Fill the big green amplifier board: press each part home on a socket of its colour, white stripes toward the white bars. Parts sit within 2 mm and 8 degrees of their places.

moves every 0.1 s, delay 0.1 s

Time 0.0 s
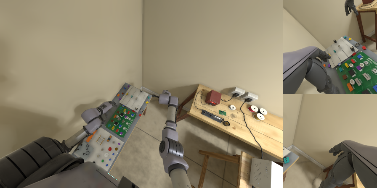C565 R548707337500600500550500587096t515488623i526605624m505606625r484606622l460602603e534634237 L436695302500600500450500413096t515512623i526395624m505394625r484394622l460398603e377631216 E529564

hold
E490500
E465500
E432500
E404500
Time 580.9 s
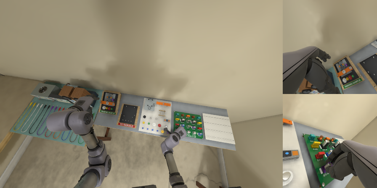C564 R582719269516598510585481550005t513539623i522559626m505558626r488543555l472541551e554643177 L430636295493600506495506400096t515512623i526395624m505394625r484394622l460398603e449648218 E494564

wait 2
R499506498
R499503498
R500500499
R500498500
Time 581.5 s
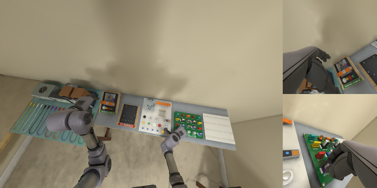C564 R582718269516598510585482550005t513539623i522559626m505558626r488543555l472541551e554643177 L430636295493600506495505400096t515512623i526395624m505394625r484394622l460398603e449648219 E494564

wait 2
Rt507538478i498476489m500478487
Rt502514495i499491498m500492497
Rt500499500i500501500m500500501
Rm500501500
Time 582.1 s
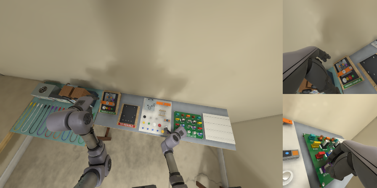C564 R582718269515598509585482550007t513538623i522560627m505559627r488543555l472541551e554643177 L430635295493600506495505400096t515512623i526395624m505394625r484394622l460398603e449648219 E494564

Rt500500499i500500499
Rt500500499i500500499m500500499
Rt500498499i500502499m500502499
Rt500493500i500505499m500506498r500499503l500499502
Rt501492501i501506499m500507498r500497506l501498505
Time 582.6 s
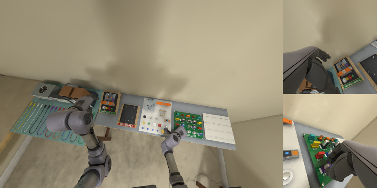C564 R582718269515598509585482550013t513535622i522564626m505562626r488543555l472540551e554643177 L430636295493600506495505400096t515512623i526395624m505394625r484394622l460398603e449648219 E494564

Ri500503500m500505499r500498507l501497506
R500499500t501497501i500499500m500501500r500499506l500498505
R500493500t501499501r500500504l500500504
R500487500r500500503l500500502
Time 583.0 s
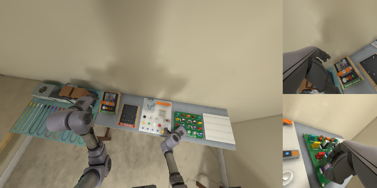C564 R582717269515598509585482550025t514528624i522567625m505567625r489540563l473537557e554643177 L430636295493600506495505400096t515512623i526395624m505394625r484394622l460398603e449648219 E494564

R500481500m500499500
R500478500l500500501
R500481500
R500486500
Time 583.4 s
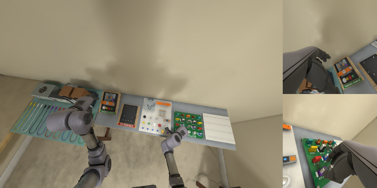C564 R582709269515598509585482550024t515527624i522566625m505566625r489540566l473538559e552642174 L430636295493600506495505400096t515512623i526395624m505394625r484394622l460398603e449648219 E494564

R500493500
hold
R500500500
hold
R501499500t500499500i500502500m500501500
R503496499500500501500
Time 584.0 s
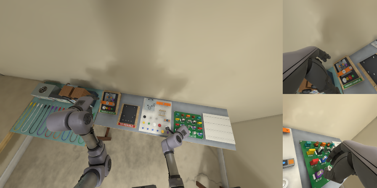C564 R582706269515598509585482550024t515527624i522566625m505566625r489541566l473538560e551641174 L430636295493600506495505400096t515512623i526395624m505394625r484394622l460398603e449648219 E494564

R507492499499500501500i500501500
R515493498499500501500
R524495496498500502500
R532497494498500503500
